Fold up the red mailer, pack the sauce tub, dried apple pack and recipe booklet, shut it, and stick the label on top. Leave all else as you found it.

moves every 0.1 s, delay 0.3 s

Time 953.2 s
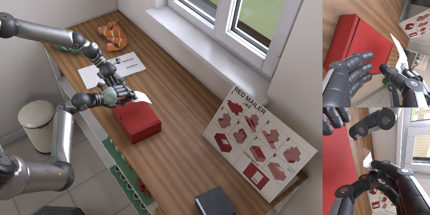C550 R464744476581534547530406517000t500493644i523500645m500507647r477501645e410733370 L452753497562566457554425462012t500515645i523486646m500485647r477486646e342669500

hold
hold
L500499498
Ri500499500m500490496r500499500
R500500499
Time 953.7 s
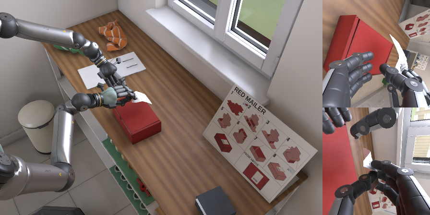C550 R464744476581534547530406517000t500493644i523500645m500507647r477501645e410733369 L453753497562566457554424462012t500515645i523486646m500485647r477486646e343669500

R501508498
R501516496
R499519495
R496516494
R493514494e498502497
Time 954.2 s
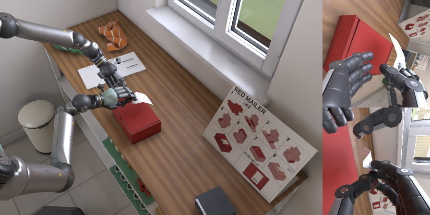C550 R464748476581534547530406517000t500493644i523499645m500507647r477501645e410734368 L453753497562566457554424462012t500515645i523486646m500485647r477486646e343669500

R491512494e498501498
R492511494e496502498
R493512494e495502498
R493513495e496502499
R494512495m500489495
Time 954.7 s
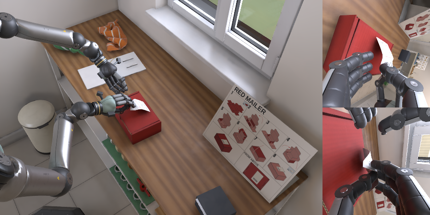C550 R461756473581534547530406517000t500493644i523499645m500507647r477501645e408735365 L453753497562566457554424462012t500515645i523486646m500485647r477486646e343669500

R495513495
R495512496 L501499497
R496508497 L512502490
L526506481
L533508476
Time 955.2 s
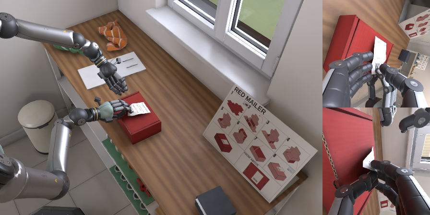C550 R458763471581534547530406517000t500493644i523499645m500507647r477501645e405736363 L453753497562566457554424462012t500515645i523486646m500485647r477486646e343669500

L534509475
L531509477
L528509479
L522511482
L519512484500499500500
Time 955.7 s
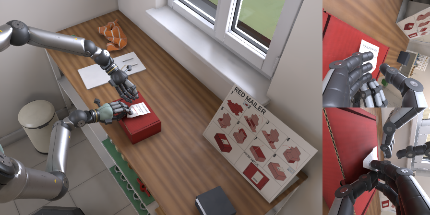C550 R458764471581534547530406517000t500493644i523499645m500507647r477501645e405737363 L470758486562566456553424462012t500515645i523486646m500485647r477486646e358675492

L513513489
L507513493
L503514496
L501513497
L499510497r500497501
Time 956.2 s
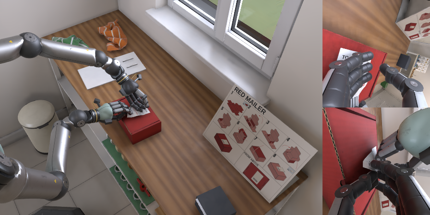C550 R458764471581534547530406517000t500493644i523499645m500507647r477501645e405736363 L479765479562566457554424463012t500515645i523486646m500485647r477486646e368681482

Lm500498500r500495502
Li500495502r500493502
Li500494502m500495501r500492503
L498507497i500493503r500490503
Li500492503m500494502r500489503
